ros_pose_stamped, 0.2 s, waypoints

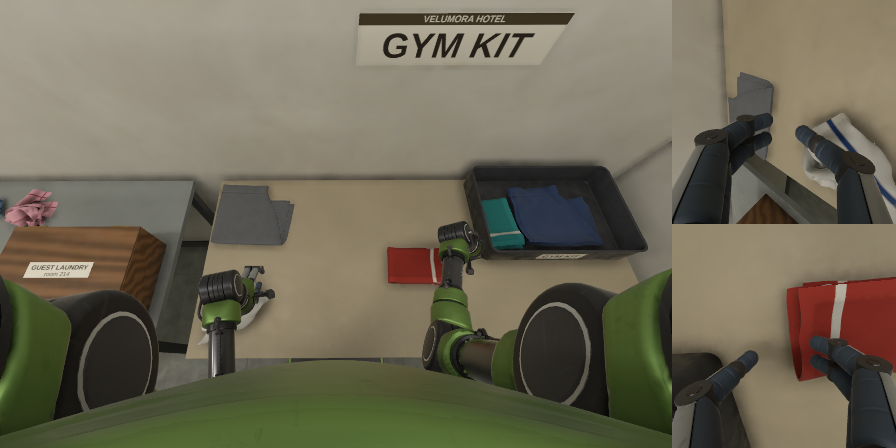R 418 -424 70, 1 -7 -100, 0 100 -7, 56, tips 0 -37 145, 12 36 146, -12 36 146. L 322 235 182, 61 -7 -79, -79 -1 -61, 25, tips 0 21 145, 12 -20 146, -12 -20 146. Base. Head 0 64. Camera 94 -1 1028, 44 0 -90, 0 -100 0
right_pose: {position: {x: 0.4183, y: -0.4242, z: 0.0698}, orientation: {x: -0.002, y: 0.999, z: -0.035, w: 0.003}}
right_gripper: {position: 0.0563}
right_thumb: {thumb_x: 0.0000, thumb_y: -0.0373, thumb_z: 0.1452}
right_index: {index_x: 0.0115, index_y: 0.0360, index_z: 0.1465}
right_middle: {middle_x: -0.0115, middle_y: 0.0362, middle_z: 0.1465}
left_pose: {position: {x: 0.3221, y: 0.2346, z: 0.1817}, orientation: {x: -0.663, y: 0.674, z: -0.253, w: 0.205}}
left_gripper: {position: 0.0246}
left_thumb: {thumb_x: 0.0000, thumb_y: 0.0213, thumb_z: 0.1455}
left_index: {index_x: 0.0115, index_y: -0.0203, index_z: 0.1464}
left_middle: {middle_x: -0.0115, middle_y: -0.0203, middle_z: 0.1464}
base: {forward: 0.0000, left: 0.0000, turn_left: 0.000}
head: {pan: -0.001, tilt: 1.117}

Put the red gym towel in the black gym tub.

right_pose: {position: {x: 0.4169, y: -0.3856, z: 0.0658}, orientation: {x: -0.002, y: 0.999, z: -0.042, w: -0.001}}
right_gripper: {position: 0.0567}
right_thumb: {thumb_x: 0.0000, thumb_y: -0.0376, thumb_z: 0.1453}
right_index: {index_x: 0.0115, index_y: 0.0358, index_z: 0.1465}
right_middle: {middle_x: -0.0115, middle_y: 0.0366, middle_z: 0.1465}
left_pose: {position: {x: 0.3223, y: 0.2358, z: 0.1814}, orientation: {x: -0.663, y: 0.674, z: -0.253, w: 0.205}}
left_gripper: {position: 0.0243}
left_thumb: {thumb_x: 0.0000, thumb_y: 0.0222, thumb_z: 0.1458}
left_index: {index_x: 0.0115, index_y: -0.0200, index_z: 0.1463}
left_middle: {middle_x: -0.0115, middle_y: -0.0211, middle_z: 0.1466}
base: {forward: 0.0001, left: 0.0003, turn_left: 0.000}
